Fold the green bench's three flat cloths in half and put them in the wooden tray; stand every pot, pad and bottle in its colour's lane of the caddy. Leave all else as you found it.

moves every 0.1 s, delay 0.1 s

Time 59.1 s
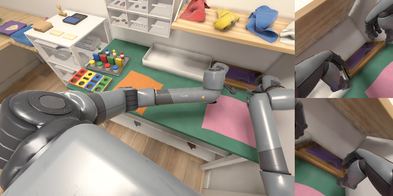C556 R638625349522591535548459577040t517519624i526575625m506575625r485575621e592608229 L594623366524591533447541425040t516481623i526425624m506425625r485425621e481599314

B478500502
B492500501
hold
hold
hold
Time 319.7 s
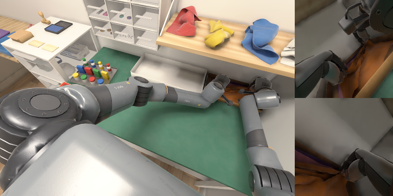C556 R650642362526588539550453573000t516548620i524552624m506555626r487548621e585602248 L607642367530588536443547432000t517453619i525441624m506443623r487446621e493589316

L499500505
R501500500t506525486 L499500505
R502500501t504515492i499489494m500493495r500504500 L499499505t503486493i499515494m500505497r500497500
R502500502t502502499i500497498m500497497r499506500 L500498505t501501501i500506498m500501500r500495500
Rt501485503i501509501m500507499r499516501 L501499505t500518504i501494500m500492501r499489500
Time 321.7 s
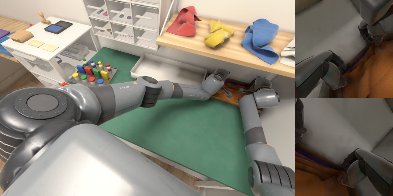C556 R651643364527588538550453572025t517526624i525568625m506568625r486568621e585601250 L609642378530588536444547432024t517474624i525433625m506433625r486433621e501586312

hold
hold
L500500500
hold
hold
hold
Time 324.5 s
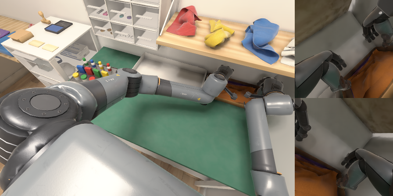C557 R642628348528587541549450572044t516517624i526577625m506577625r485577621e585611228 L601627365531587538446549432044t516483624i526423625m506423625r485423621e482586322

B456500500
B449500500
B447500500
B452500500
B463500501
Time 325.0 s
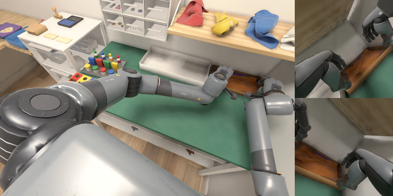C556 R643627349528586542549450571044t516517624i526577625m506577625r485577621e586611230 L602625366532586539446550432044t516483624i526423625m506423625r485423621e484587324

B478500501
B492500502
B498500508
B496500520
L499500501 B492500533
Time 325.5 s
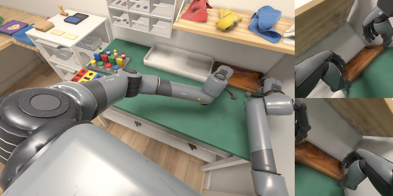C556 R642628348528587541549450571044t516517624i526577625m506577625r485577621e585611228 L601626366531587539446550432044t516483624i526423625m506423625r485423621e482586323

R497496499 B489499544
R497497500 B486499553
L499500501 B483499561
R500501501 B482499566
R499499500 B480499571
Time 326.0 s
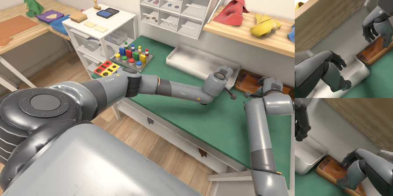C556 R642628349528587541549450571044t516517624i526577625m506577625r485577621e586611229 L601626366531587539446550432044t516483624i526423625m506423625r485423621e483586323

B479498575
L499499500 B479498578
L499500500 B480498577
B480498573
B481498570
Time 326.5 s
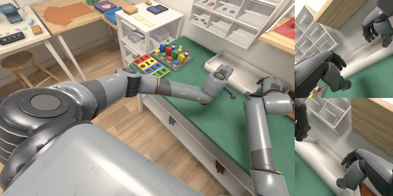C556 R642627349528587541549450571044t517517624i526577625m506577625r485577621e586611229 L601626366532587539446550432044t516483624i526423625m506423625r485423621e483587323

B482499564
B484499557
B486499549
L501500499 B489499541
R501501499 L501500499 B492499530
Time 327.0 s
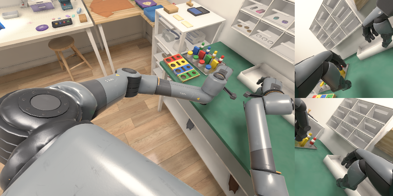C556 R642627349528587541549450571044t517517624i526577625m506577625r485577621e586611230 L601626366532587539446550432044t516483624i526423625m506423625r485423621e483587324

B495499518
R502500499 L502500500
R502500499 L502500499
hold
hold
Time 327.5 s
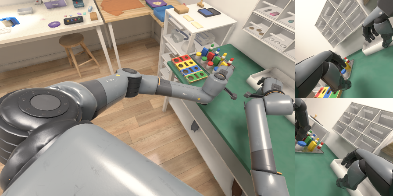C556 R643628349528587541549450571044t517517624i526577625m506577625r485577621e586611229 L601626366531587539446550432044t516483624i526423625m506423625r485423621e483587323

hold
R494499495499498500500 L494498498499501501500 B500500500
R487498490499495500500 L489497496499502501500
R479496483498491501500 L481495493498503502500
R473494478497488501500 L474494490497503503500t500501500i500499500m500499500r500499500
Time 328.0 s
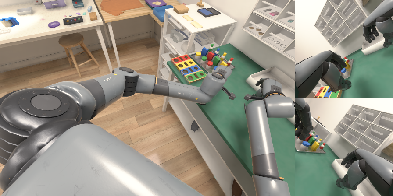C556 R637626344525587542544451576044t517517624i526577625m506577625r485577621e587612223 L596625364531588536443548433044t516483624i526423625m506423625r485423621e477587325

R467494474496486501500 L469492489496504504500
R463495472495485501500 L467492488496505504500e466491512
R462495471495485501500 L467492488496505504500
R463494471495484502500 L466493488496505505500t500501500i500499500r500499500
R463494471495484502500 L466492488496505505500
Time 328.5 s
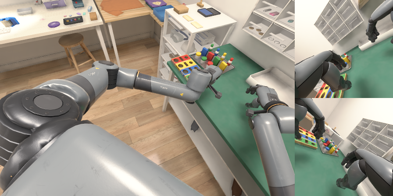C556 R618623329512591540522458588044t517517624i526577625m506577625r485577621e595609202 L579621357527592527434539435045t516484624i526422625m506422625r485422621e459583330

R463494471495484501500 L467491488496505505500m500499500
R462494471495484501500 L467492488496505504500e468482505
R463494472495485502500 L466493488496505504500t501501500
R466495474496486502500 L469493489496505504500
R470495477496487502500 L473493490496504504500
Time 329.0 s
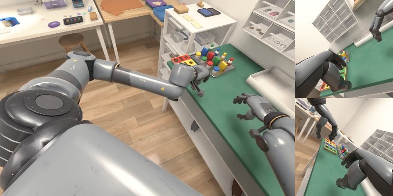C556 R598620314500594534496466594044t517517624i526577625m506577625r485577621e602600187 L561616350522596519426529440047t517485624i526422625m506421625r485421621e441574332

R477496482497490501500 L479495492497503503500
R485497488498493501500 L486497495498502503500
R492498494499496501500 L493499498
hold
hold
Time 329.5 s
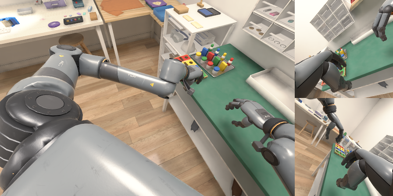C556 R590619308495595531486469594044t517517624i526577625m506577625r485577621e604595183 L554615347519597515423524441047t517485624i526422625m506421625r485421621e435570331

hold
R500500500
hold
Le499507497
Le499522491
L500500500e499535485
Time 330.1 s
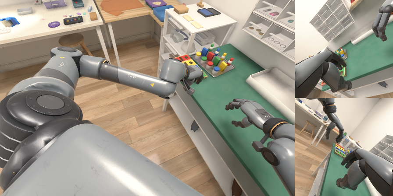C556 R590619308495595531486469594044t517517624i526577625m506577625r485577621e604595183 L554615347519597515423524441047t517485624i526422625m506421625r485421621e435574330

Le501540481
Le504539479
Le506538477
Le509539473
L500500500500500500500e513538470
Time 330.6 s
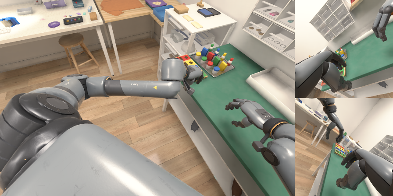C556 R590619308495595531486469594044t517517624i526577625m506577625r485577621e604595183 L554615347519597515423524441047t517485624i526422625m506421625r485421621e438595318

Le516536468
Le519534466
Le522531465
Le518521472
hold
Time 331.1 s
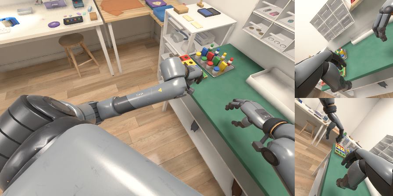C556 R590619308495595531486469594044t517517624i526577625m506577625r485577621e604595183 L554615347519597514423524441047t517485624i526422625m506421625r485421621e448612300

hold
hold
hold
hold
Lt500502500i500497501m500499500
Lt499509501i501489502m500493501r501508498
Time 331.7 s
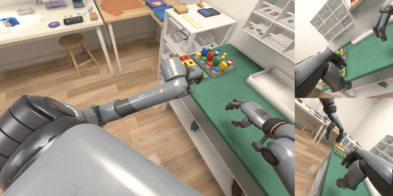C556 R590619308495595531486469594044t517517624i526577625m506577625r485577621e604595183 L554615347519597515423524441048t517486624i526421625m506421625r485421621e448612300

Lt500519500i502480500m500483501r502530481
Lt500523498i502479498m500477500r502537461
Lt500518497i501487498m500480499r501525455
Li501492498r500508467
Lm500495499r500501484
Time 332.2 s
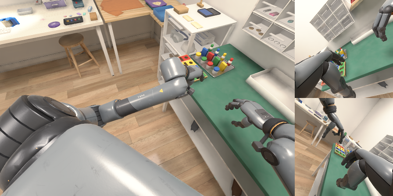C556 R590619308495595531486469594044t517517624i526577625m506577625r485577621e604595183 L554615347519597515423524441096t517511622i529396624m506395625r487459573e448612300

hold
Lr500500497
Lr500500499
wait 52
B500500503
B502500513
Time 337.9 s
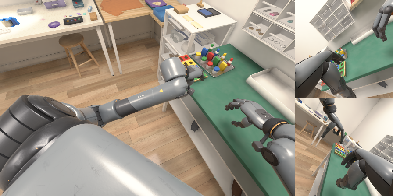C556 R590619308495595531486469594044t517517624i526577625m506577625r485577621e604595183 L554615347519597515423524441096t516512622i529394623m506393625r487460567e448612300

B505500529
L499500501 B509500547
R499501503 L498501502 B511501559
B512501566
L499500501 B512501568
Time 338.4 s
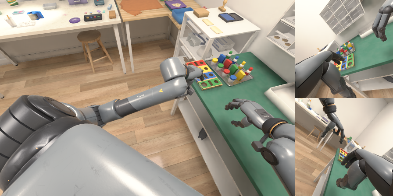C556 R590619308495595531486469594044t517517624i526577625m506577625r485577621e604595183 L553615347519597514423524441096t516512622i529394623m506393625r487460567e448612300

R499499499 B511501565
B510501558
B508501546
B506500530
R501499499 L501499499 B503500513
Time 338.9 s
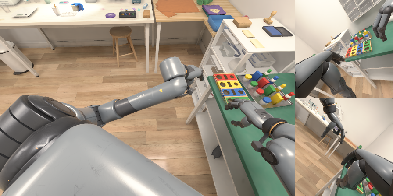C556 R590619308495595531486469594044t517517624i526577625m506577625r485577621e604595182 L553615347519597514423524441096t516512622i529394623m506393625r487460567e448612300

R501499498 L502499498 B504500496
R501500498 B512500481
B522499466
R503502502 L503502502 B532499453
R503502501 B539498444
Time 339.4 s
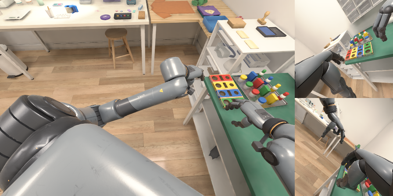C556 R591619308496595531486469594044t517517624i526577625m506577625r485577621e605595183 L554615347519597515423524441096t516512622i529394623m506393625r487460567e449612300

L502501500500501500500 B545498437
B549497430
B552497427
B552496427
B549497431
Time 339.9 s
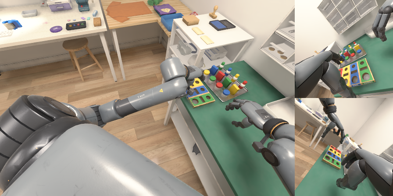C556 R591619307495595531486469594044t517517624i526577625m506577625r485577621e604595182 L554615347519597514422524442096t516512622i529394623m506393625r487460567e448612300

B544497437
B539498446
B531498457
B522499470
B512499484
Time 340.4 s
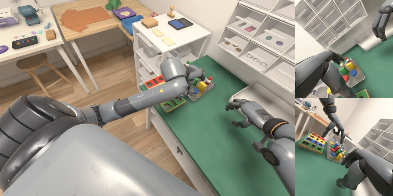C556 R590619307495595531486469594044t517517624i526577625m506577625r485577621e604595182 L554616347519597514422524442096t516512622i529394623m506393625r487460567e448612299

R498498499 L497498499
hold
hold
L500500500500499500500
hold
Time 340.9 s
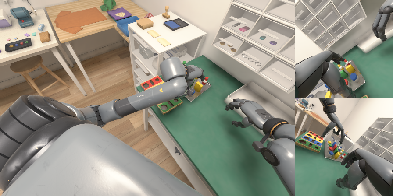C556 R591619308495595531486469594044t517517624i526577625m506577625r485577621e604595183 L554615347519597515423524441096t516512622i529394623m506393625r487460567e448612300

hold
hold
hold
hold
hold
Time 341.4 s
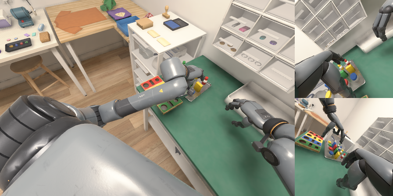C556 R591619308495595531486469594044t517517624i526577625m506577625r485577621e604595182 L554615347519597515423524441096t516512622i529394623m506393625r487460567e448612300

hold
hold
hold
hold
hold
hold
hold
L499500500
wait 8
L501500500
hold
hold
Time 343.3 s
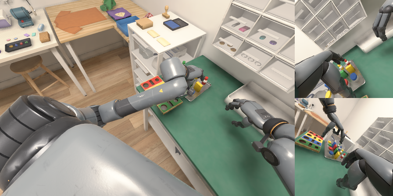C556 R591619308495595531486469594044t517517624i526577625m506577625r485577621e604595182 L554615347519597515423524441096t516512622i529394623m506393625r487460567e448612300

hold
hold
hold
hold
hold
hold
hold
hold
hold
hold
hold
hold
L499500500
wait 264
L502501501t500498501i500502501m500503500
L503502503t500492502i499507501
L505504505499500501500i499508501m500505500
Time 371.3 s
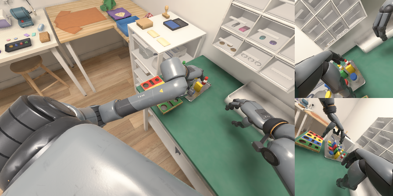C556 R591619308495595531486469594044t517517624i526577625m506577625r485577621e604595183 L554616348519597515423524441096t516510623i529397624m506395625r487460567e449612300

L507506507t500491501i499508500m500507500
L507508508499500501500i500505500m500512500
L507508508499500502500t500494500i499507500m500512500
L507509508499500502500t500491500i499511500m500512500
L507510508499500501500t500489500i499512500m500512500
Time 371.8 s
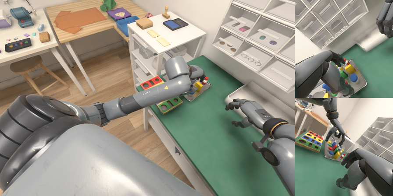C556 R591619308495595531486469594044t517517624i526577625m506577625r485577621e604595182 L558620352516598512422520440071t517498624i527411625m506411625r487460567e453611303

L506510507499500501500t500489500i499511500m500511500
L506510506t500491500i500505500m500505500
L506511506500500501500t500497500i500504500m500504500
L506512506499500501500t500498500m500502500
L505512505499500501500
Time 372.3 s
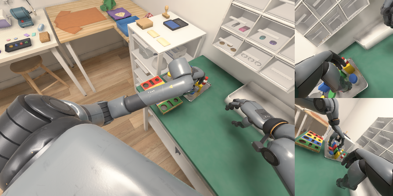C556 R591619308495595531486469594044t517517624i526577625m506577625r485577621e604595183 L561626356514598511422518440049t517487624i526422625m506421625r487460567e456611304

L504512505t501490499i500505500m500505499r500500498
L504512504500500501500t500499500i500501500m500501500r500500499
L504511503t500501500i500499500m500499500
L503508502t500503500r500500501
L501505501499500500500t500501500
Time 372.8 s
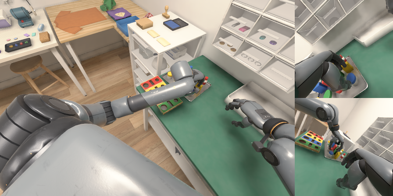C556 R591619308495595531486469594044t517517624i526577625m506577625r485577621e604595182 L563632358513599510422516440045t517484624i526423625m506422624r487460566e458611304

L500503501
hold
hold
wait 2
L500502500
L500504500
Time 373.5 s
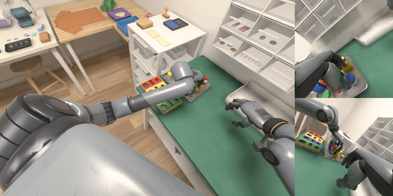C556 R591619308495595531486469594044t517517624i526577625m506577625r485577621e604595183 L563633358513599509422516440046t517484624i526422625m506422624r487460567e458611304

L500505499
L500505499
L499506500
L499506500
L499506500t500499500i500501500m500501500
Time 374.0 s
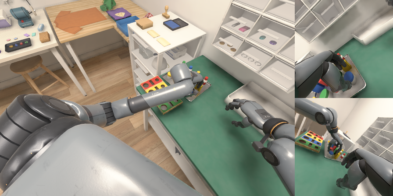C556 R591619308495595531486469594044t517517624i526577625m506577625r485577621e604595182 L563636358513599509422516440046t517484624i526422625m506422624r487460567e458611303

L500505500
L500505500501500500500
L499506500
L499506500
L500505500
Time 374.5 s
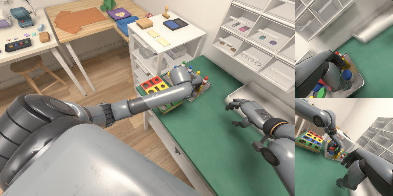C556 R591619308495595531486469594044t517517624i526577625m506577625r485577621e604595183 L563640358512599510422516440044t517484624i526423625m506423624r487460567e457612302

L500505500
L500505500
L500504500
hold
hold
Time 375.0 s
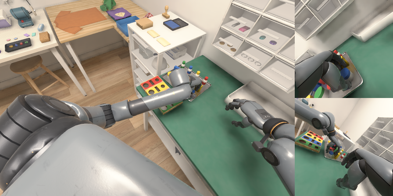C556 R591619308495595531486469594044t517517624i526577625m506577625r485577621e604595182 L563642358512599510422516440044t517484624i526423625m506423624r487460567e457612302

hold
Lt500495500i500505500m500505500
hold
Lt500495500i500505500m500505500
Lt500496500i500505500m500505500
Lt500496500i500505500m500505500
Lt500496500i500502500m500505500
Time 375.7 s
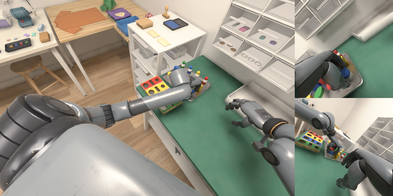C556 R591619308495595531486469594044t517517624i526577625m506577625r485577621e604595182 L563642358513599510421516440032t517478624i526430625m506430624r487460567e457612302

Lt500499500m500501500
Lt500494499i500503499m500501499r500500499
Lt501489498i500506499m500504499r500500497
Lt501486497i499507499m500506498
Li499507498r500500497
